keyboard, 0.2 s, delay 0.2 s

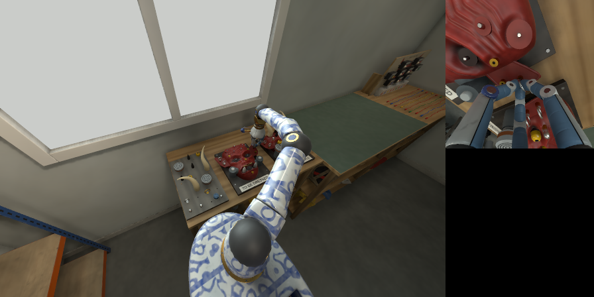R 208 680 684, 0 100 0, 56 0 83, 0, tips 0 -7 147, 6 4 147, -5 4 147. Base. Camera 1612, 0 72 69, 100 0 0

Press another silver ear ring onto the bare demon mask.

> f1 s2 e2
